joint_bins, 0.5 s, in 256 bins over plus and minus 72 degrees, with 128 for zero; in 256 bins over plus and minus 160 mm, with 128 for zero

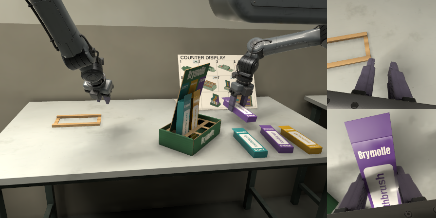R joints 47 35 -77 89 -64 -33 -65, 444 -158 70, 10 9 -99, 24 -97 -6, 51. L joints 14 88 -73 112 13 -16 -116, 392 438 147, 68 -13 -72, -33 -93 -14, 26. Torso joints 577. Base. Camera -641 396 481, 92 -18 -34, -18 -98 3

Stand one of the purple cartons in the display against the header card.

114 153 125 165 182 121 97 133 128 128 128 128 128 128 128 71 128 128 128 128
